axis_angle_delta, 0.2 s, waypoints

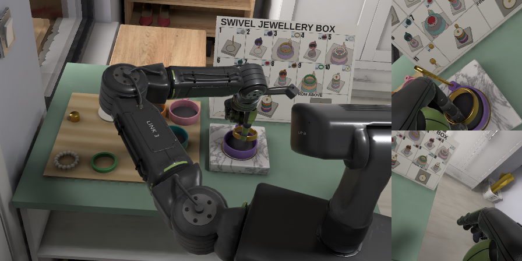R 382 -143 321, 0 0 -100, 100 0 0, 96, tips 15 -12 123, 21 106 124, 4 106 125, -13 107 122, -28 104 102. L 496 226 103, -20 -6 -98, -94 -28 20, 0, tips 14 -37 125, 17 -50 125, 6 -45 63, -10 -42 56, -22 -41 51. Base. Camera -504 105 951, 74 19 -65, 30 -95 7

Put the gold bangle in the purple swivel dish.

right position: 0.0 0.0 0.0; rotation: -0.13 -0.99 -0.02 0.1
left position: 0.0 0.1 -0.2; rotation: -0.34 -0.94 0.00 0.7; thumb: 0.3 -1.4 -0.4; index: 0.2 1.3 -0.5; middle: 0.0 0.0 0.0; ring: 0.0 0.1 0.0; little: 0.1 0.1 0.1
base: 0.0 0.0 0.0
